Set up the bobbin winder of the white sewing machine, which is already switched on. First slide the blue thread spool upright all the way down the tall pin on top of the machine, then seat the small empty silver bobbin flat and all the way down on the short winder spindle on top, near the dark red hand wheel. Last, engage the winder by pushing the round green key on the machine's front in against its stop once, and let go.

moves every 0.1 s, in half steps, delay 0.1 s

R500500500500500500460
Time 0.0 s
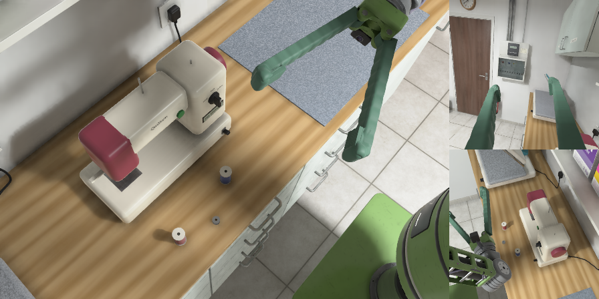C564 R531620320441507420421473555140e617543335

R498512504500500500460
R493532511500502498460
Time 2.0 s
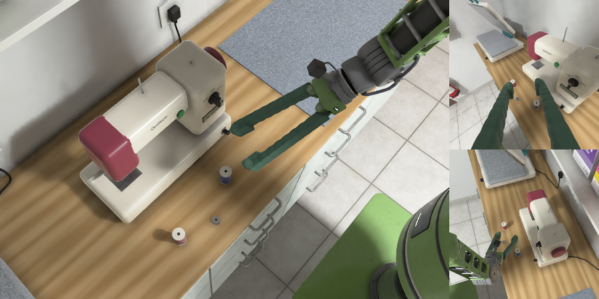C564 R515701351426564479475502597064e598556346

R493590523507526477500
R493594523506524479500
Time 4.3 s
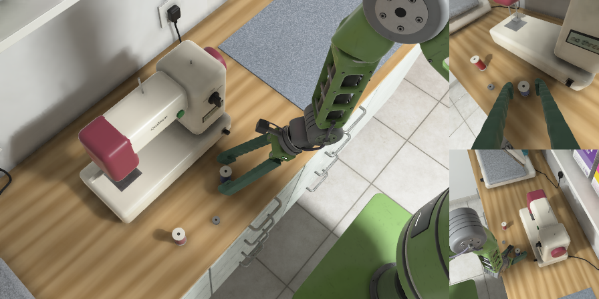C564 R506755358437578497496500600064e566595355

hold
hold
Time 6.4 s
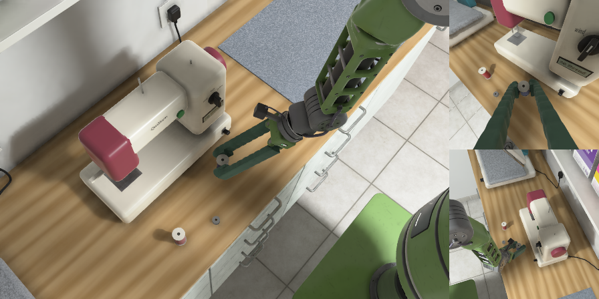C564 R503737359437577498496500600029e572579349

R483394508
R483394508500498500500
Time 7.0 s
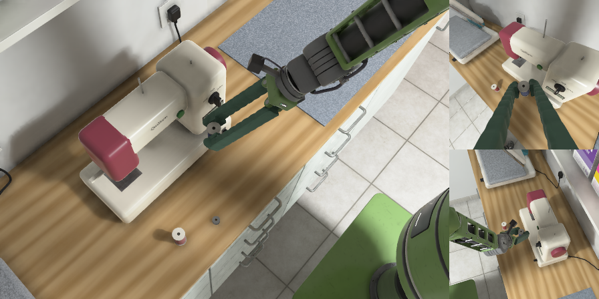C564 R498702362437577498495499600029e591555335

R481396510
R470402516
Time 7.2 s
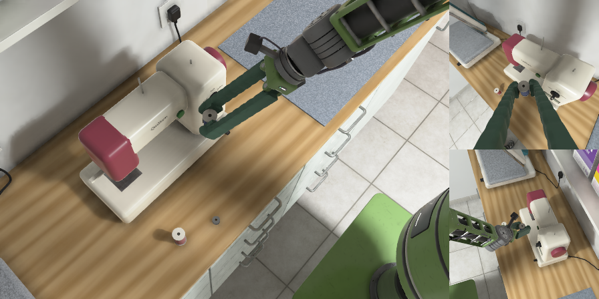C564 R496690363437578497495500600029e597550331

R452412522500498500500
R434436534
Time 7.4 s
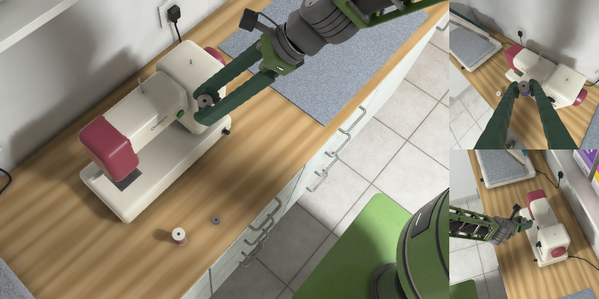C564 R493678365437578497495500600029e601546328

R417464544
R409488545
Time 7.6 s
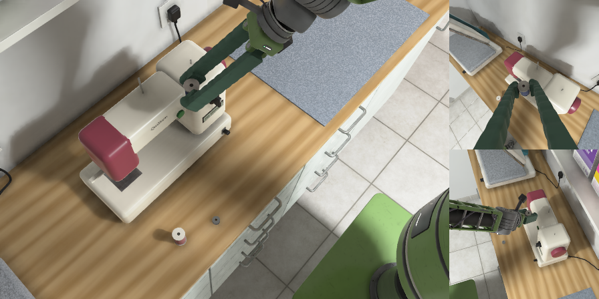C564 R486671368438578496494500600029e600547328

R412500543
R424504537
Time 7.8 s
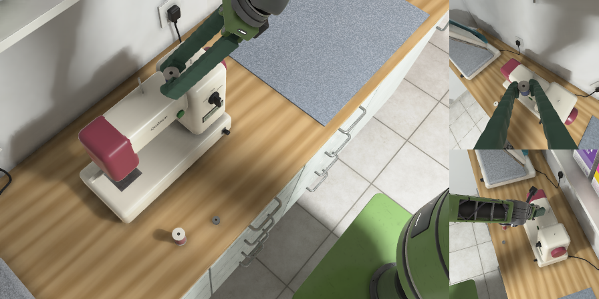C564 R476669373439579495493501600029e594551332

R437504532
R453504526
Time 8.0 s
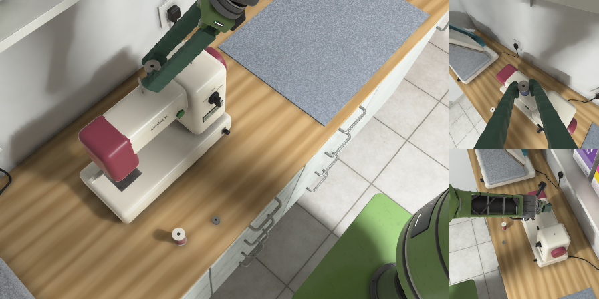C564 R469669376439579495493500600029e588556335

R466504518
R479502509
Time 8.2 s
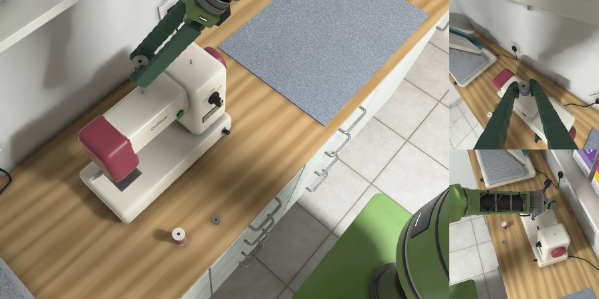C564 R462670380438579496493500600029e584560337

R490500503
R498500500500500502500
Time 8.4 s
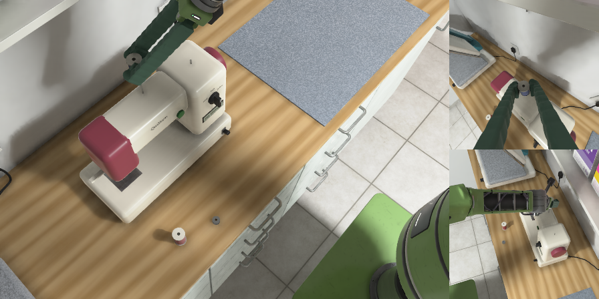C564 R459670382438578496494500600029e582562338

hold
hold
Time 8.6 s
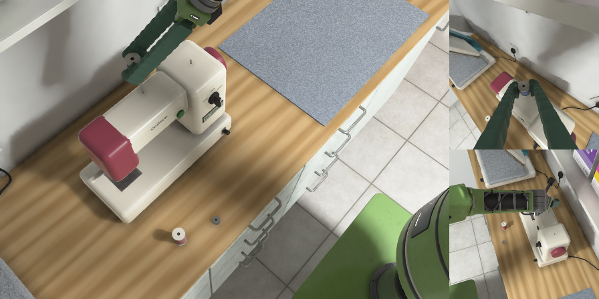C564 R458670382437578496494500600029e582562338

R502502500
R502504498
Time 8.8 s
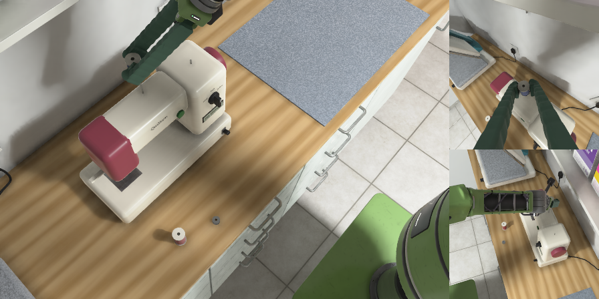C564 R458670382437578496494500600029e582562338

R502506498
R502508500
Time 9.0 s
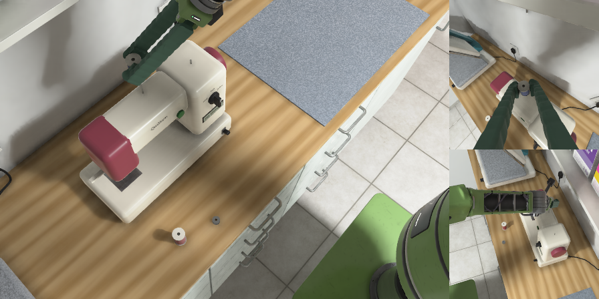C564 R459671381437578496494500600029e582562338

R500510500
R500510500
